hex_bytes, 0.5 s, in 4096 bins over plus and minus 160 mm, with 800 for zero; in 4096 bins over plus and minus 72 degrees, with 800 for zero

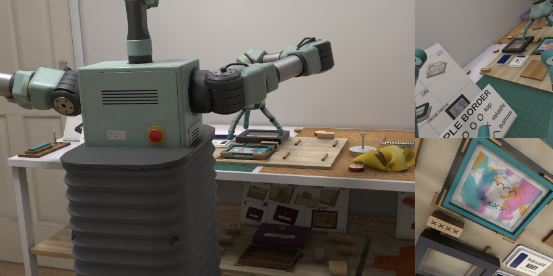R 130 437 1942, 0 100 0, -93 0 36, 142, tips 0 -97 137, 85 49 136, -85 49 137. L -384 284 2001, 89 10 45, 46 -11 -88, 142, tips 0 82 147, 71 -41 147, -71 -41 147. Base. Camera 1313, -1 22 97, 100 5 0

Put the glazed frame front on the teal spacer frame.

2858037C480C80080E00080080E8147DF7EE8128187FA8068007FE804800800800000800800800800800800800800800800800800
